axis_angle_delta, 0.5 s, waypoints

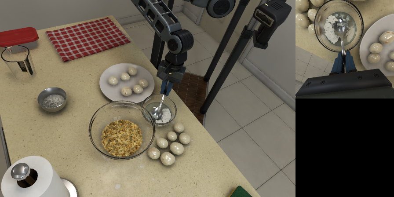R 697 -120 77, 13 -1 -99, -10 -99 0, 12. Camera 1264 -128 717, -62 -6 -78, -24 96 12

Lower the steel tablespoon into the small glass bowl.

position: 0.0 0.0 0.0; gripper: 3.6
